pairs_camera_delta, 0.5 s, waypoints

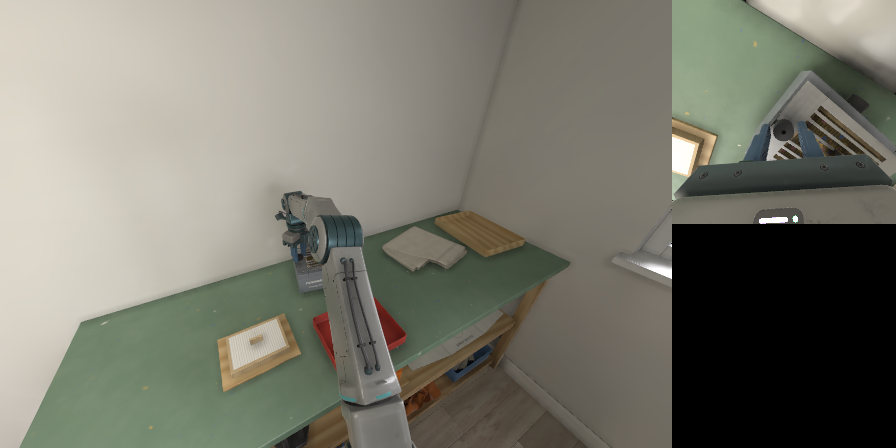R -140 121 904, 0 87 50, 51 -43 75, 38. Base. Camera 1531, 0 -87 -50

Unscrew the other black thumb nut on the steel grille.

position x=+0 y=+0 z=+0 rotation rx=+0.0 ry=-2.6 rz=-1.3 grip=-21 | base forward=+0 left=+0 turn_left=+0.0
